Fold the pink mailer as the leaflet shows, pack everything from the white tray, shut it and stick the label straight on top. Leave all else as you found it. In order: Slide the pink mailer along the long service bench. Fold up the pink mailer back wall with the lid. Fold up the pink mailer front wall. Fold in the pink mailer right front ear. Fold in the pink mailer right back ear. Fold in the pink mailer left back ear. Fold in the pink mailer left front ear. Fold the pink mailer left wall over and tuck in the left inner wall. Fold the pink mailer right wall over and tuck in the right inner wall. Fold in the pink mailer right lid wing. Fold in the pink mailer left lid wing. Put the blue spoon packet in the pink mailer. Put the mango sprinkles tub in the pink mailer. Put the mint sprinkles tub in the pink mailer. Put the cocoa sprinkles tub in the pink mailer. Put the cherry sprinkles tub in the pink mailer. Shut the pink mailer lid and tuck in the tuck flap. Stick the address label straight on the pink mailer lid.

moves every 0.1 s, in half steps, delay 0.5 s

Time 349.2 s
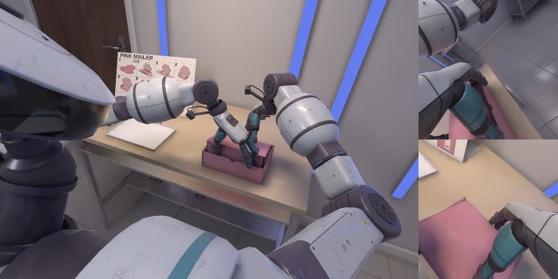C536 R548636441481592465504537593119t521488652i530631653m506630655e589609331 L528637416504600508414500550116t523507652i530371653m507370654e396606420

hold
Ri501502500 Lm497500501
Rt502499499i501502499
Rt502500499i501502499
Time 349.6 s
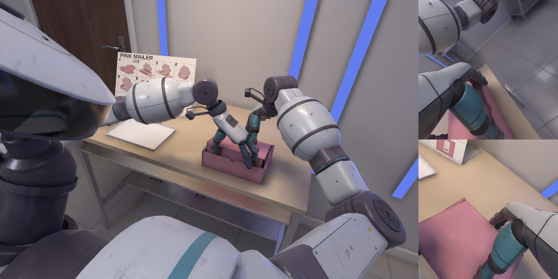C536 R548637441480593468505534594119t521486651i529628654m506630655e589611329 L528637416504600508414500550116t523506652i530371653m507369654e396606420

Rt502500500 Lt497500500m497500500
Rt502501500 Lt497500500m497500499
Rt506502501i500499501
R498508500511502498500t503504501
R500514500521504498500t503504501 Lt497501499
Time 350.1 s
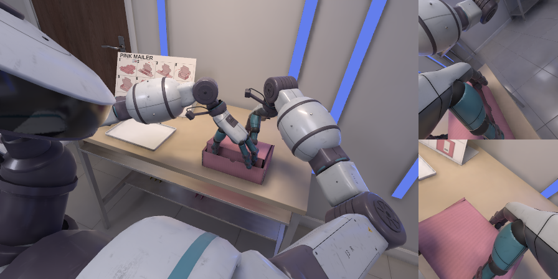C536 R548637441480593468505534594119t521486651i530630653m506630655e590611329 L528637415504600508414500551116t523507653i530371653m506370655e396606420

R501520496527504497500t502504501i500498501 L485488493498494498500
R501520496527506497500i500497501 L465476482497490495500t499500500m498499499
R498518498525506497500 L447468491495482493500t501504500m500500499
R496514499521504498500t500503501i500498501 L438468512493476492500t502506500m502500500e420492493
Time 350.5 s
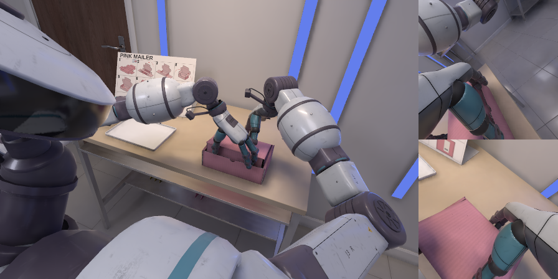C536 R548637441480593468505533594119t522487651i530632653m506630655e590611329 L527637416504600508414500550116t522507653i530371653m505370655e396606420

R498512498515502499500t499503501 L435468527491474492500e414490490
L436468532489474492500e415492486
R499494504i500501500 L436470532489474492500m501500500
R503470507504500499500t499503501i500501500e506484501 L436470532491474492500
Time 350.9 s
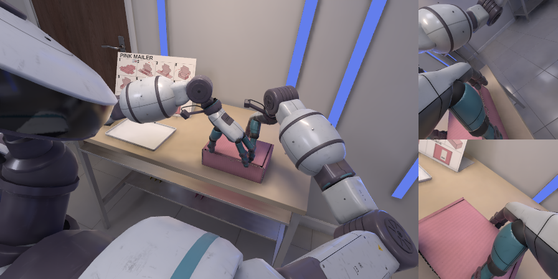C536 R549640441481597486508516598119t524489651i530630654m506630655e593616321 L523634414506600507411502546117t520508652i530371653m503370654e391606420

R516430499i500501500e514466501 L435470529491474492500
R533398487t498497500e521454498 L435470527492476490500
R554418468500490498500t499495500e527460479 L456480517495484493500
R569462453499476494500t499496499e531470458
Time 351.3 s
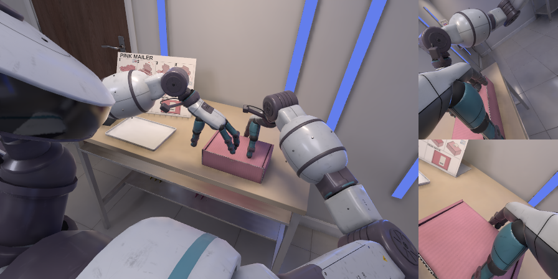C536 R548640441482598492510510599119t523489652i530628654m506630655e594618316 L509626419511599502404510527119t521513652i530371653m505370654e373604418

R581492445496468491500
R584496442496466491500 L506502501500500502500
R579492443496464491500
R577490443496464491500
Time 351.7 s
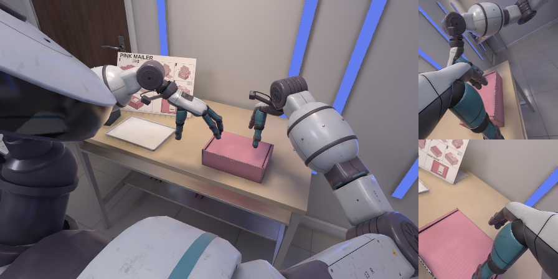C536 R553624440483598495509507599119t522489653i530628654m506630655e597612317 L496620425518598499402518508119t521514652i530371653m506370654e356603413

R577490443496464491500
R581492445494466489500
R581492445494464489500
R579490447494464489500e517472469
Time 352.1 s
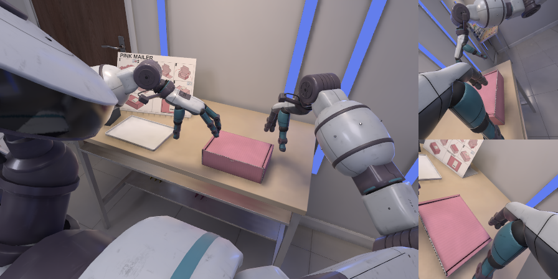C536 R570622428492599490486509599119t521486652i530628654m506630655e603607307 L496620425518598499402518507119t521514652i530371653m506370654e354602412

R552492464495476493500
R521496486
R502502498498498500500
hold
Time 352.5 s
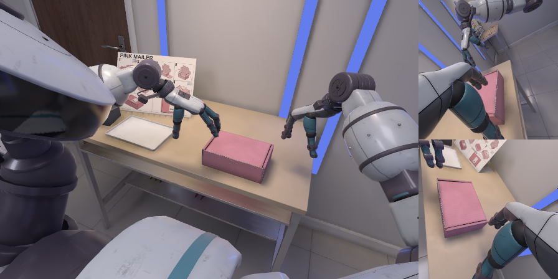C536 R587619415503599486462514591119t521486652i530628654m506630655e608603297 L495620425518598499402518507119t521514652i530371653m506370654e353602412

hold
hold
L500498498
L498498498
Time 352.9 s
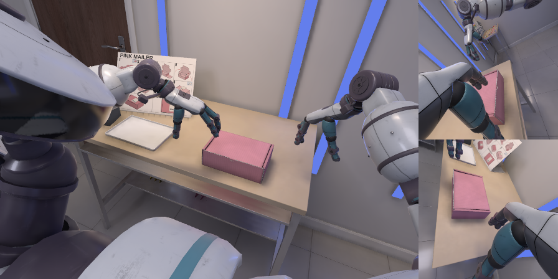C536 R597618409509598485450517585119t521486652i530628654m506630655e610600293 L495619425518598499402518507119t521514652i530371653m506370654e354602412

hold
hold
hold
hold
hold
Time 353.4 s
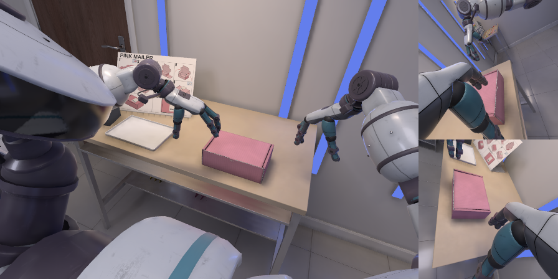C536 R596618409509598485450518585119t521486652i530628654m506630655e610600293 L495619425518598499402518507119t521514652i530371653m506370654e354602412

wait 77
R497500505502496500500t500504502i499500500 L447500507506488491500t500495501i499503501m500501500
R494500511504492503500t500508502i500496501m500496500 L395502515514474481500t500492501i499509501m500505500
R487498514504490503500t500510501i500493500m500493500 L366502517517468477500t500490501i500512501m500508500e333476402
R487496514502490502500t500510500i500491500m500490500 L370502514517470477500t500490500i500511500m500510500e343460392
R495502513502490502500t500510500i500491500m500490500 L380504516515472479500t500489500i500510500m500510500
R499504514504490503500t500510500i500491500m500489500 L386508517515472479500t500489500i500510500m500511500
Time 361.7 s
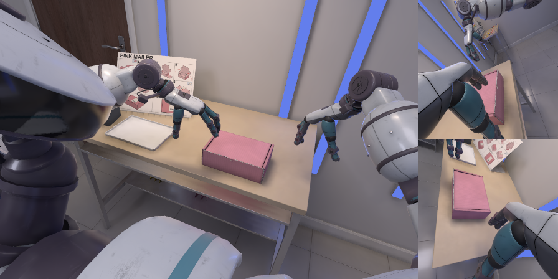C536 R597618409509598485450517585119t521486652i530628654m506630655e610600293 L495619425518598500402518507119t521513652i530371653m506370654e353602412

R498504512504490503500t500511500i500490500m500489500 L392508516514474481500t500489500i500511500m500511500
R494500511502492502500t500511500i500490500m500489500 L397504513514476482500t500489500i500511500m500511500
R492500511502492502500t500510500i500490500m500489500 L405504513514478482500t500489500i500510500m500511500
R496502509t500509500i500490500m500489500 L430504510511482488500t500490500i500510500m500511500
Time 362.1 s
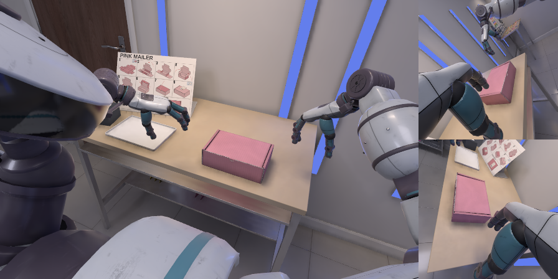C536 R594618412508599488443515581100t522499653i530618655m506621655e609600296 L468619429532593517407534488098t522500653i530385654m506379654e322598393

R499502506502496500500t500509500i500490500m500489500 L452504506506488491500t500491500i500511500m500511500
R501502506t500508500i500489500m500490500 L462504506506490493500t500491500i500511500m500511500
R499502506500496500500t500508500i500489500m500490500 L462504506506490493500t500491500i500506500m500511500e483478466
R497500504500496502500t500509500i500494500m500489500 L460502506506490493500t500491500i500505500m500510500
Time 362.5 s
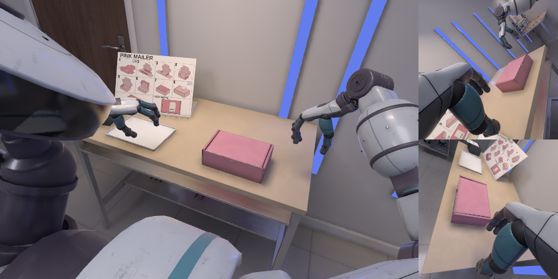C536 R594618415507599490438512577073t522512654i530606655m506607655e608601298 L446620434540585534417549475070t522487653i530399655m506393654e299582369

R495498503502496502500t500508500i500494500m500494500 L460500506506490493500t500498500i500503500m500505500
R497496505t500503500m500496500 L458502506506490493500t500497500i500503500m500503500
R497500505500496500500 L460504506506490493500i500502500
R499502506500496500500t500504499i500496499m500497499 L458504507506490493500t499500500i500501500m500500501e484504460
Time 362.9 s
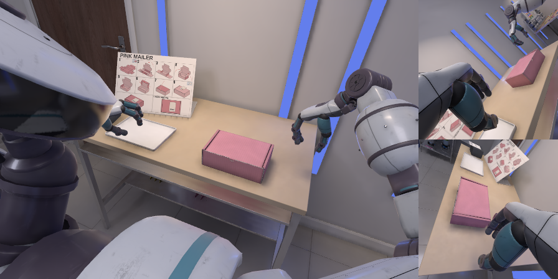C536 R593619417506599492435511575049t522523654i530592655m506593655e607602300 L435620435542580542423556470045t522475653i530412655m506408654e292569357

R499502506502496500500t500502500i500499500m500499500 L458504507506488493500t500499500m499500500e484504460
R499500504 L458504506506488491500m500501500e484512458
R497500504502496502500i500501500 L456502505506488491500e487518456
R496500507502494502500 L441502508508486489500e485516446
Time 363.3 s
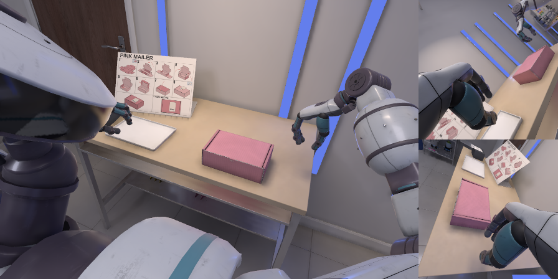C536 R592618417506600492433509574034t522530654i530585655m506585655e607602301 L426621437543576548428561467034t522470653i530416655m506415654e288568349

R496500509502494502500 L426504511511482486500e483520435
R494500509502494500500 L419506514512480484500e485528434
R494500511502492502500 L408514528514474481500e489536445
R493504513502490502500e493506513 L403524545517470479500e497532467
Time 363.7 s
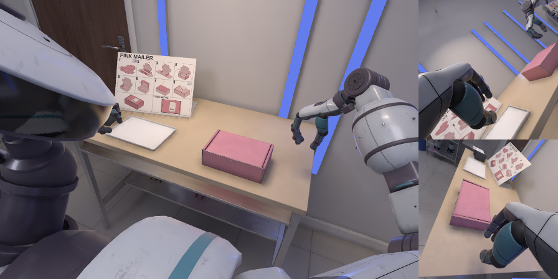C536 R592619419505600493431508572031t522532654i530583655m506584655e606602302 L417621439543571555435567464032t521468653i530417655m506416655e285570340

R493500515504490503500 L414536568517468477500e505520515
R495500515504490503500 L429546585517468477500e514508568
R494504517504490503500 L439554596519468477500e522502601
R492504517504490503500 L445554599519468479500
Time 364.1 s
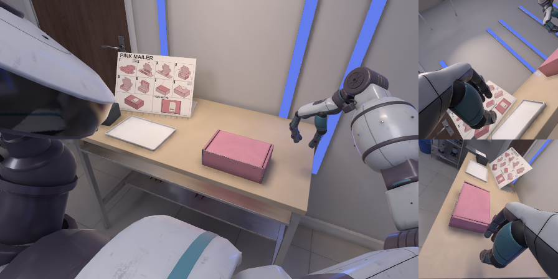C536 R591619420504600495427507569031t522532654i530583655m506584655e605602304 L401621442542562566448576461031t521468653i530417655m506416655e282575327

R493500515504490503500 L445550599517466479500
R495502513502490502500 L446548591514468481500
R496500507502494502500 L467530559511478488500
hold
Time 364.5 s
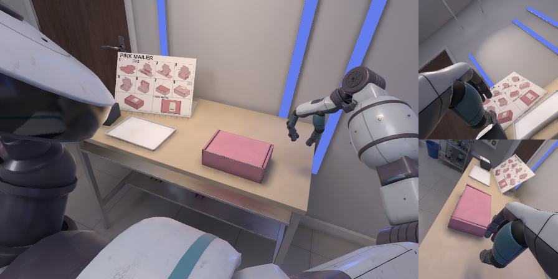C536 R589619423502600498422503563031t522532654i530583655m506584655e604603308 L383629457535546582471588462031t521468653i530417655m506416655e282580329

L500500502
hold
R500500500
hold
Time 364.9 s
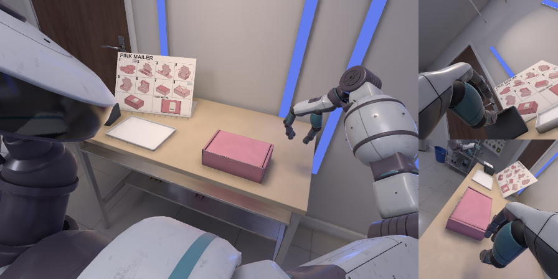C536 R588619427501600500418501557031t522532654i530584655m506584655e602603312 L371638477523531592493595469031t521468653i530417655m506416655e290579354

R499504504 L501502504
R500502502 L501502504
L499502504
hold
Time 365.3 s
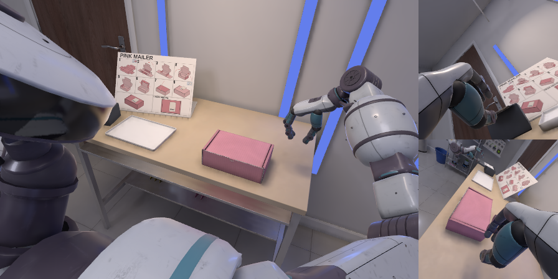C536 R588619426500600500418500557031t522532654i530584655m506584655e602604312 L370639478520530593494595470031t521468653i530417655m506416655e293579358

hold
L503510515
L508518532
L509522543
